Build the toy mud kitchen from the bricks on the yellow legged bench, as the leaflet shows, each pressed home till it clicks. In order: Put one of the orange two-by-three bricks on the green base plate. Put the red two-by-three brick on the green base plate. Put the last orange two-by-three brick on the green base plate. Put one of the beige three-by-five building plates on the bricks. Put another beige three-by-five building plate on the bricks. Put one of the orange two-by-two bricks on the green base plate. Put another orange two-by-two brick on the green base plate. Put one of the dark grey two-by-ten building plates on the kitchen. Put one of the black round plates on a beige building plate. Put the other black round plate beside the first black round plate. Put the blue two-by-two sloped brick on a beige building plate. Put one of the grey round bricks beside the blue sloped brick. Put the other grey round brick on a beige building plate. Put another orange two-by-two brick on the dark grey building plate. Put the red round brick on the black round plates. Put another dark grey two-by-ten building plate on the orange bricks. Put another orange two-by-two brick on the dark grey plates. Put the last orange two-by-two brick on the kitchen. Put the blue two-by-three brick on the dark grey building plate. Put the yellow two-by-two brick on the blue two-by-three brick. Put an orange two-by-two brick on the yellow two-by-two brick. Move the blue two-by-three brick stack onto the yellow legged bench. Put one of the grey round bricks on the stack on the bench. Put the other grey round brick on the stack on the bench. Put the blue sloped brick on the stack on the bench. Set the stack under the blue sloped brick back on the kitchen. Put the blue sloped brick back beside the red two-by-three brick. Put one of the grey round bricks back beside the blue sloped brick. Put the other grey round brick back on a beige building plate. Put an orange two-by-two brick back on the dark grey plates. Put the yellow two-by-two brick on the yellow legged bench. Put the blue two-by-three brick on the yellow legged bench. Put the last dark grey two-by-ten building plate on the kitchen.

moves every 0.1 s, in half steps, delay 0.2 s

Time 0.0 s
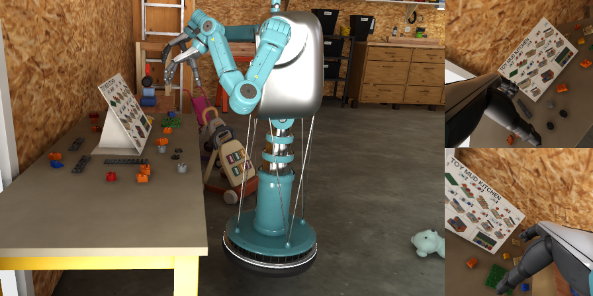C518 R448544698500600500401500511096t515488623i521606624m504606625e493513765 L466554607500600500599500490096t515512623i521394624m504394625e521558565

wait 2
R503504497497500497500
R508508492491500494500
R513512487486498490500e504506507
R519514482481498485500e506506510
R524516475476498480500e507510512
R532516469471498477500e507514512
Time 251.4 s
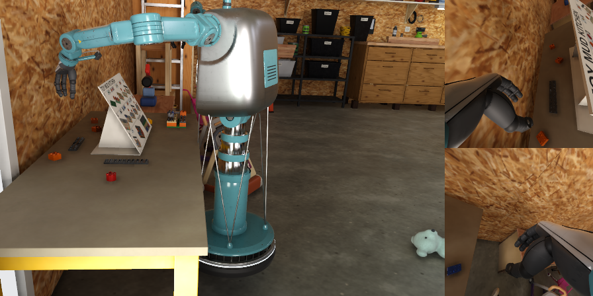C518 R440532795500600500413500549040t515519624i521574625m504574625e516527801 L360571596501600500575500434048t515485624i521422625m504422625e442507554

L475600459500488500500
L477602461500490500500
L479602466497490501500
L483598474497490501500
L490580484498492499500e481550532
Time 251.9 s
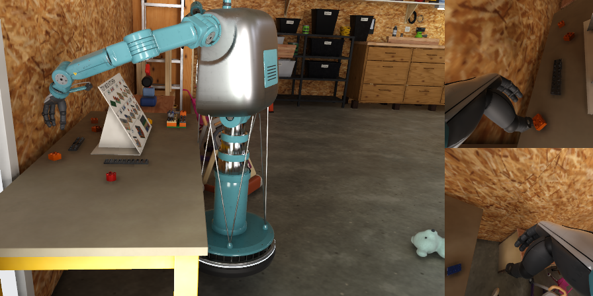C518 R440532795500600500413500549040t515519624i521574625m504574625e516527801 L353597584501600501582500442048t515485624i521422625m504422625e437520559

L495558494500494500500e486534523
L498530499
L500512500
hold
hold
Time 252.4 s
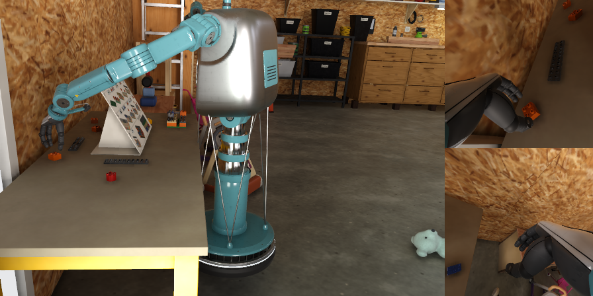C518 R440532795500600500413500549040t515519624i521574625m504574625e516527801 L351613581501600500585500447048t515485624i521422625m504422625e433532566

hold
hold
hold
L499498497
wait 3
L499510502
L499522502
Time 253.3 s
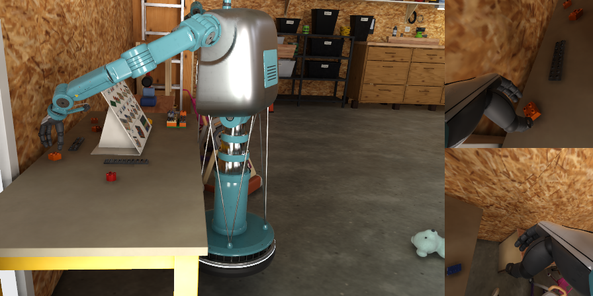C518 R440532795500600500413500549040t515519624i521574625m504574625e516527801 L351613581500600500585500447048t515485624i521422625m504422625e433532566

L499532502
L499534502t500497500i500502500m500503500
L499530502t500491500i500508500m500508500
L500520500t500488500i500511500m500512500
L500510500t500489500i500511500m500512500
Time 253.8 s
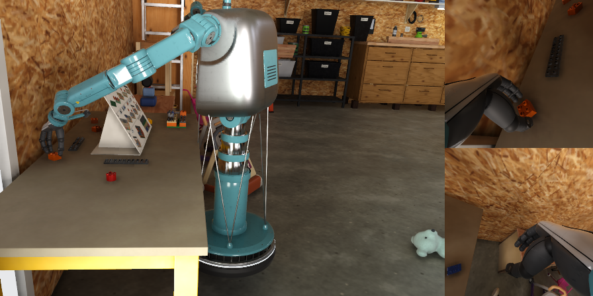C518 R440532795500600500413500549040t515519624i521574625m504574625e516527801 L351619581500600500585500447045t515484624i521423625m504424625e432536569

L500504500t500491500i500510500m500505500
Lt501499500i500501500m500501500
Lt501489497i500505498m500503498
Lt502481494i499510496m500506497
L502500501t502478493i499513496m500508497
L500488500t502478493i499514496m501509497
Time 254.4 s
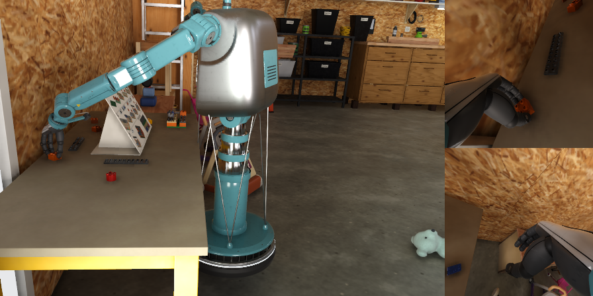C518 R440532795500600500413500549040t515519624i521574625m504574625e516527801 L351621581500600500585500447028t515475624i521432625m504432626e431538571

L500472500i500515496
L498456499
L500450500
L500454500
L500466500
